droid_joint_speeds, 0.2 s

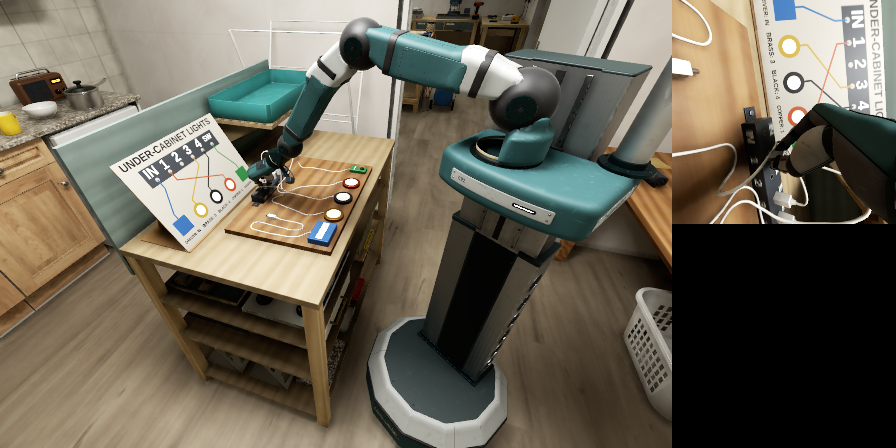R joints 66 71 75 -14 -45, 338 -653 69, -26 -45 -85, 85 -52 1, 2, tips 13 33 125, 16 54 126, 7 45 63. Torso joints 821. Base. Camera 696 269 644, -46 -63 -62, -80 60 -2

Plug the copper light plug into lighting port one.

[0.00, 0.00, -0.01, 0.00, 0.00, 1.00, 0.000, 0.000, 0.000, 0.000, 0.000, 0.000, 0.000, 0.000, 0.000, 0.001, 0.000, 0.000, 0.00]
